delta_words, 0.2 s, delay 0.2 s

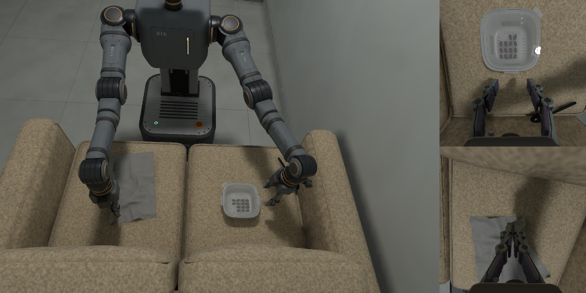R -271 936 302, 5 99 -16, -99 2 -17, 2. L 267 934 379, -22 98 0, -2 0 100, 58. Camera 1033, 8 85 52, 100 -9 0

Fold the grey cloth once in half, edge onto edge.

R right 69 down 52 away 10 tipaway 0 close 2 L right 0 open 1
